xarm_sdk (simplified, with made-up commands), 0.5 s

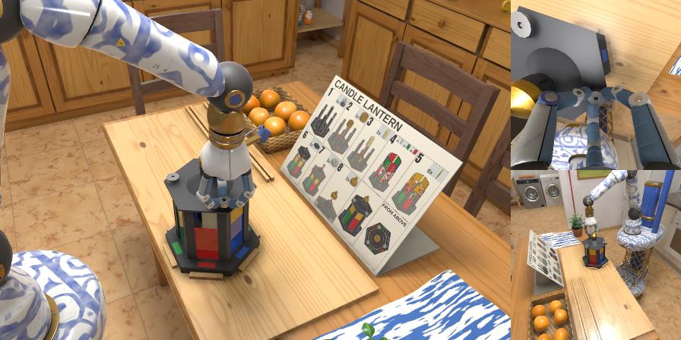R 452 -112 205, 5 10 -99, -63 -77 -11, 18, tips 0 -16 144, 14 10 145, -17 4 145. Base. Camera -13 -537 763, 63 48 -61, 62 -78 3
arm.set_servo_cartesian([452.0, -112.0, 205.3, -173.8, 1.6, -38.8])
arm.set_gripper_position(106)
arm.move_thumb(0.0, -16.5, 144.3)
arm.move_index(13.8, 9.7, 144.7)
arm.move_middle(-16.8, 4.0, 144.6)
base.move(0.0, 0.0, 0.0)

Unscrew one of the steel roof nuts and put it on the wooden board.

arm.set_servo_cartesian([452.7, -112.7, 205.2, -175.6, -5.1, 24.0])
arm.set_gripper_position(17)
arm.move_thumb(0.0, 3.0, 133.1)
arm.move_index(-11.2, -9.3, 125.7)
arm.move_middle(14.8, -0.7, 126.4)
